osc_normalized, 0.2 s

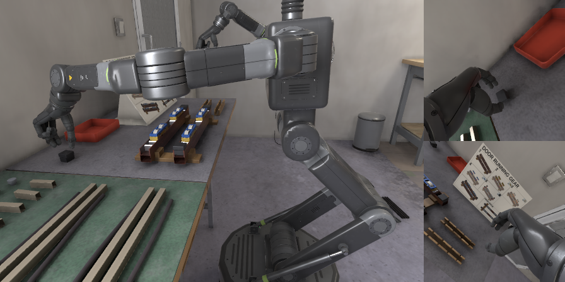R 348 -385 1101, 0 1 -100, 98 21 0, 40, tips 15 19 125, 24 74 126, 6 74 126, -10 40 66, -21 39 60. L 684 270 908, 0 0 -100, -98 17 0, 43, tips 15 -17 124, 23 -76 125, 6 -75 125, -10 -40 66, -21 -39 60. Base. Camera 125 901 1196, 15 -91 -38, -99 -15 -3

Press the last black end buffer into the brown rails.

[0.002, -0.075, 0.017, -0.001, -0.002, -0.036, 0.16, 0.000, 0.000, 0.000, 0.000, 0.000, 0.000, 0.000, 0.000, 0.000, 0.000, 0.000, 0.000, 0.000, 0.000, 0.000, -0.001, -0.002, 0.001, 0.000, 0.000, 0.000, 0.10, 0.000, 0.000, 0.000, 0.000, 0.000, 0.000, 0.000, 0.000, 0.000, 0.000, 0.000, 0.000, 0.000, 0.000, 0.000, 0.000, 0.000, 0.000]
